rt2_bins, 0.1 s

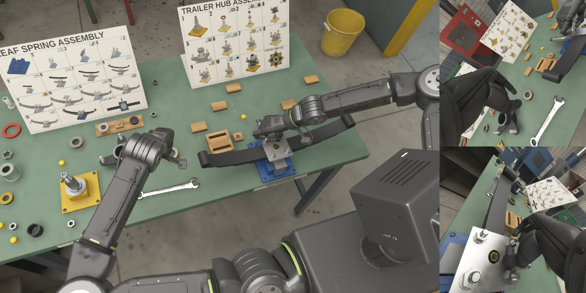R 479 -5 101, 3 7 -100, 39 92 8, 14, tips 14 20 90, 14 58 92, 5 37 62, -8 34 55, -18 33 50. L 453 308 233, 1 0 -100, -91 42 -1, 6, tips 12 -26 104, 13 -52 105, 5 -36 63, -8 -34 56, -18 -33 50. Base. Camera 38 318 988, 45 -17 -88, -30 -95 3

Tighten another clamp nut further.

0 128 128 128 128 128 128 210 128 128 128 128 128 128 128 128 128 128 128 128 128 128 128 128 128 128 128 128 128 238 128 128 128 128 128 128 128 128 128 128 128 128 128 128 128 128 128 128
